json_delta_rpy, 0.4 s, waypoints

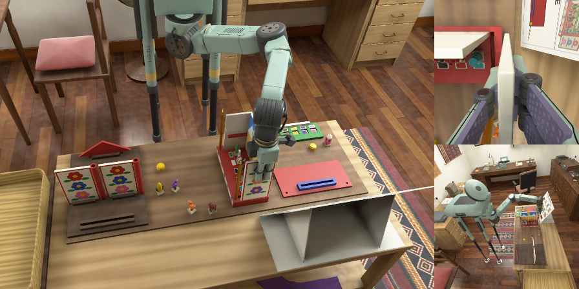R 795 172 925, 0 7 -100, 100 6 1, 7. Base. Camera 1439 -100 1782, -66 14 -74, 15 99 5

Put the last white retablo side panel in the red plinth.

{"arm": {"position": {"x": 0.2, "y": 0.3, "z": -3.9}, "rotation": {"roll": -0.1, "pitch": -0.1, "yaw": -0.1}, "grip": 0.00}, "base": {"forward": -0.1, "left": 0.1, "turn_left": 0.0}}
